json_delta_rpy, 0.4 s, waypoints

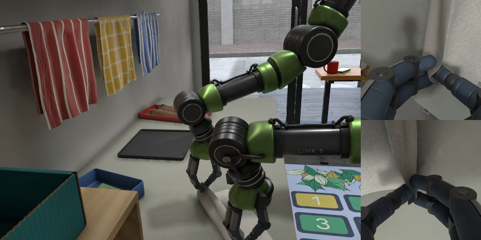R 556 -28 45, 20 12 -97, 82 52 23, 0, tips 0 -16 143, 12 -4 144, -12 -4 144. L 432 181 44, 19 12 -97, -82 -52 -23, 0, tips 0 20 143, 12 8 143, -12 9 142. Base. Camera 397 729 515, 24 -91 -33, -97 -24 -6

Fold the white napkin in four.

{"right": {"position": {"x": 16.8, "y": 10.3, "z": -19.5}, "rotation": {"roll": 0.7, "pitch": -1.3, "yaw": 0.0}, "thumb": {"thumb_x": 0.0, "thumb_y": 15.5, "thumb_z": -6.3}, "index": {"index_x": 0.0, "index_y": -11.5, "index_z": -6.6}, "middle": {"middle_x": 0.0, "middle_y": -11.6, "middle_z": -6.8}}, "left": {"position": {"x": 16.4, "y": 10.3, "z": -19.4}, "rotation": {"roll": 0.1, "pitch": -0.1, "yaw": 0.0}, "thumb": {"thumb_x": 0.0, "thumb_y": -11.6, "thumb_z": -3.9}, "index": {"index_x": 0.0, "index_y": 6.8, "index_z": -4.2}, "middle": {"middle_x": 0.0, "middle_y": 6.7, "middle_z": -3.9}}, "base": {"forward": -0.2, "left": 0.1, "turn_left": 0.0}}
